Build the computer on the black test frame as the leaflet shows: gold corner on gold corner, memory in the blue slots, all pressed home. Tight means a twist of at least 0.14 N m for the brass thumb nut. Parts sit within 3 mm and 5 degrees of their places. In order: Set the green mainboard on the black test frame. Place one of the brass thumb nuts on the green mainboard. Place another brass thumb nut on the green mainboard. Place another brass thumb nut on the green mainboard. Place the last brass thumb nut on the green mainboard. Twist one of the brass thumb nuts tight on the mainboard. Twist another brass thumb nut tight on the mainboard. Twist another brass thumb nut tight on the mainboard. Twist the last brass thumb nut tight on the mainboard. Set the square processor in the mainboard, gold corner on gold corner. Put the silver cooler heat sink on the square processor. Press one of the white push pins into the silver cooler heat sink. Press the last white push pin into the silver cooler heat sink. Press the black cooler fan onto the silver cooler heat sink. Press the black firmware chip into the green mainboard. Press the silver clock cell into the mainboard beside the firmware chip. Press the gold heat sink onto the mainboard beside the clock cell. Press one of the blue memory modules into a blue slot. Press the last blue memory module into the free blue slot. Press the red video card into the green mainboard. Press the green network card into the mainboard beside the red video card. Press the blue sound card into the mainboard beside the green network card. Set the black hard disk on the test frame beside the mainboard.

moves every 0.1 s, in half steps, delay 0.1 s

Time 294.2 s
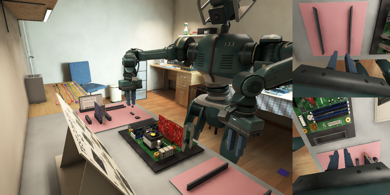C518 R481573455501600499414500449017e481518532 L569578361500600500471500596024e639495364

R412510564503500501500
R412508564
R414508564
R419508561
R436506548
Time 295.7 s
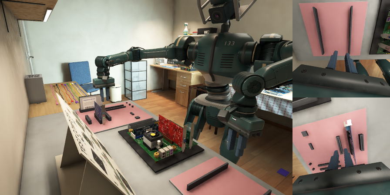C518 R440577480500600500414500449017e483517541 L569578361500600500471500596024e639495364

R452524489
R479544496
R496544500
R498530501
R500514500
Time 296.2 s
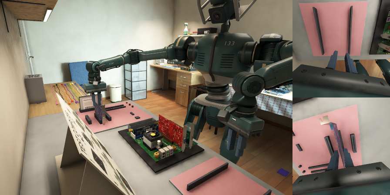C518 R431584478501600500414501449017e481520532 L569578361500600500471500596024e639495364

hold
hold
R500500500500500500483
hold
hold
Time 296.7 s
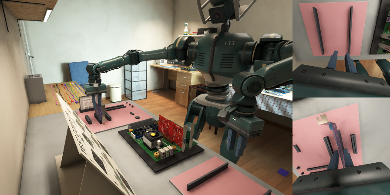C518 R431586478500600500414500449013e481521532 L569578361500600500471500596024e639495364

hold
hold
hold
R500480500
R498456501
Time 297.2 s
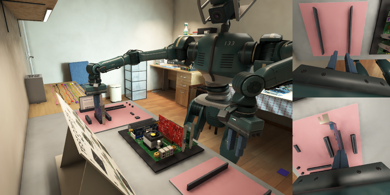C518 R431585478500600500414500449001e481521532 L569578361500600500471500596024e639495364

R498424501
R501404497e499462509
R516398491
R534406482
R561436469
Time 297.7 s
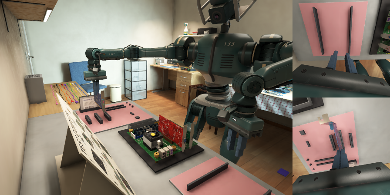C518 R433563477500600500414500449001e481514534 L569578361500600500471500596024e639495364

R582468457
R594486450500500500500
R598492449
R598494449
R596494450
